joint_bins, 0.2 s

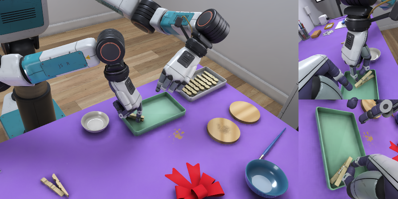R joints 77 0 -60 72 48 -97 21, 583 99 795, -27 -28 -92, 76 53 -38, 0, tips 33 78 94, 29 110 116, 5 29 74, -8 26 69, -19 28 64. L joints 73 34 -33 62 91 -101 -39, 615 228 864, -31 -15 -94, -40 92 -1, 2, tips 15 -33 122, 16 -63 122, 6 -36 86, -8 -31 78, -18 -32 70. Torso joints 254. Camera 1066 -221 1357, -56 51 -66, 61 79 9

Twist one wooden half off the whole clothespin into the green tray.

129 125 128 126 128 128 128 0 128 128 128 128 128 128 128 128 128 128 128 128 128 128 128 124 129 129 135 127 132 135 11 128 128 128 128 128 128 128 128 128 128 128 128 128 128 128 128
